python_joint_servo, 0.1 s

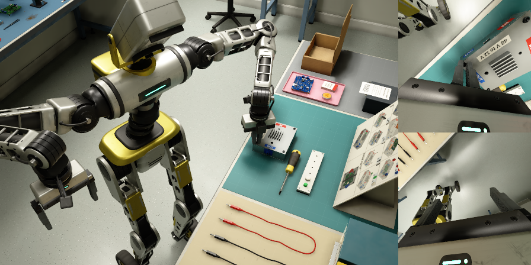R joints 10 111 13 112 119 -103 25, 310 -394 1199, 0 0 -100, 0 -100 0, 110. L joints 9 83 -34 136 67 -78 -160, 265 311 905, 0 0 -100, 51 86 0, 7. Torso joints 469. Base. Camera 936 -515 2005, -54 45 -71, 65 76 -2
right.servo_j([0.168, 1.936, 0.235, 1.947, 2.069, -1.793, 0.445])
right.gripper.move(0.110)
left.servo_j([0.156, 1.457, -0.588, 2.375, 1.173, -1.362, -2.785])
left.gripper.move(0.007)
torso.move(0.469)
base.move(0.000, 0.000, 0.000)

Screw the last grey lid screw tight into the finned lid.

left.servo_j([0.157, 1.457, -0.588, 2.376, 1.173, -1.362, -2.802])
left.gripper.move(0.000)
